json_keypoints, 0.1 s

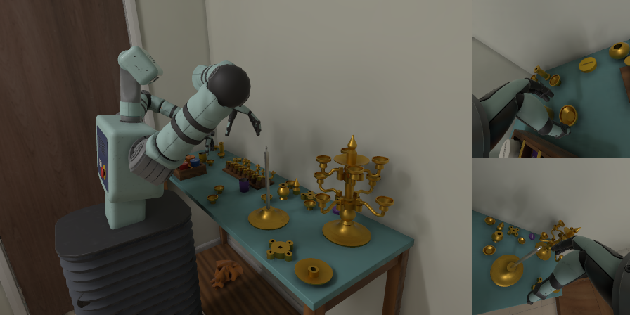R 361 -195 334, 0 -1 -100, 82 -57 1, 81, tips 13 -10 103, 18 89 104, 3 90 105. L 508 402 85, 0 0 -100, -71 -70 0, 60, tips 13 -3 104, 18 -76 105, 4 -75 105. Base. Camera -121 -992 580, 46 82 -33, 86 -51 -6
{"right": {"points": [360.3, -194.0, 454.0, 319.5, -165.8, 333.7, 401.8, -223.6, 334.2], "thumb": [12.6, -10.3, 103.3], "index": [17.8, 89.0, 104.3], "middle": [3.4, 89.6, 105.3]}, "left": {"points": [508.4, 402.0, 204.8, 479.8, 373.6, 84.9, 536.9, 429.5, 84.7], "thumb": [12.8, -3.0, 104.2], "index": [18.1, -75.5, 105.4], "middle": [3.8, -75.4, 105.2]}, "base": [0.0, 0.0, 0.000]}

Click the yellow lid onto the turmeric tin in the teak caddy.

{"right": {"points": [359.3, -194.4, 454.5, 318.5, -166.2, 334.2, 400.9, -224.0, 334.8]}, "left": {"points": [559.0, 392.5, 196.0, 532.8, 362.7, 75.9, 586.9, 421.5, 76.1], "thumb": [12.9, -3.0, 104.2], "index": [18.1, -75.7, 105.4], "middle": [3.8, -75.3, 105.2]}, "base": [0.0, -0.1, 0.000]}
